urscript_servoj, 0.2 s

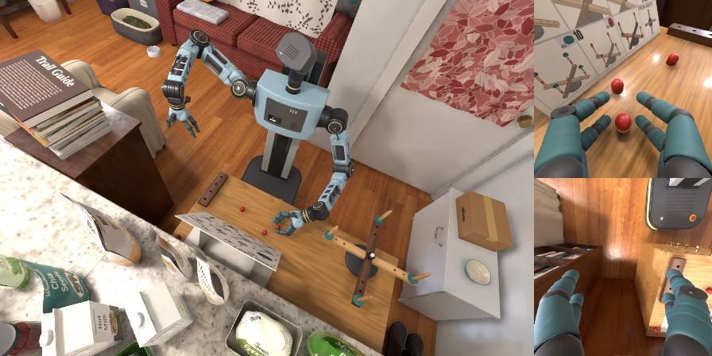R joints 35 119 -29 122 115 -85 -75, 322 -427 931, 0 0 -100, 0 100 0, 112, tips 19 -66 131, 19 66 131, -19 66 131, -19 -66 131. L joints 7 31 -11 99 74 -60 38, 520 155 721, 44 -70 -56, -85 -53 0, 34, tips 19 25 131, 19 -25 131, -19 -25 131, -19 26 131. Torso joints 567. Base. Camera 984 130 1831, -53 -9 -84, -35 93 12
servoj([0.6049, 2.0806, -0.5134, 2.1348, 2.0020, -1.4769, -1.3018]) # right
rq_move(0) # right
set_thumb([0.019, -0.066, 0.131]) # right
set_index([0.019, 0.066, 0.131]) # right
set_middle([-0.019, 0.066, 0.131]) # right
set_ring([-0.019, -0.066, 0.131]) # right
servoj([0.1151, 0.5381, -0.1922, 1.7361, 1.2830, -1.0422, 0.6593]) # left
rq_move(178) # left
set_thumb([0.019, 0.025, 0.131]) # left
set_index([0.019, -0.025, 0.131]) # left
set_middle([-0.019, -0.025, 0.131]) # left
set_ring([-0.019, 0.026, 0.131]) # left
set_torso([0.567])
set_base([0.000, 0.000, 0.0000])

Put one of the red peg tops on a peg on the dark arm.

rq_move(198) # left
set_thumb([0.019, 0.021, 0.131]) # left
set_index([0.019, -0.020, 0.131]) # left
set_middle([-0.019, -0.020, 0.131]) # left
set_ring([-0.019, 0.021, 0.131]) # left
